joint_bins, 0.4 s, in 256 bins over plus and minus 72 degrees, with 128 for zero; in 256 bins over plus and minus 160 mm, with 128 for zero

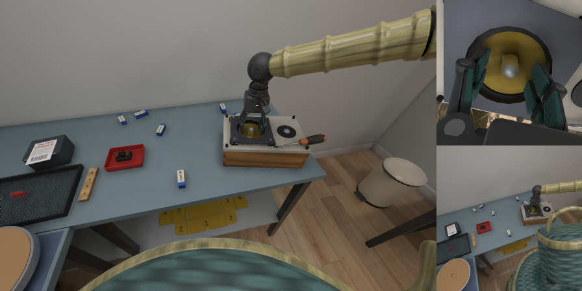R joints 127 34 54 112 -65 -68 63, 666 -97 126, -1 0 -100, 2 -100 0, 60. Torso joints 519. Base. Head 3 46. Camera 130 4 568, 69 4 -72, 6 -100 0

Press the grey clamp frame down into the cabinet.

127 129 129 127 128 127 127 137 128 128 128 128 128 128
